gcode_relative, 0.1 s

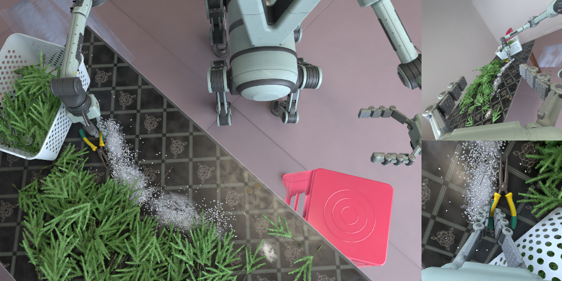R 456 -574 22, 20 5 -98, 24 -97 0, 12. L 582 125 335, -5 -100 -7, -91 8 -41, 116. Camera 786 -225 1095, -26 0 -97, 3 100 0

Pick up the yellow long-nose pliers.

T1 G91 G1 X0.1 Y0.1 Z0.6 A0.0 B0.0 C0.0 S0.3
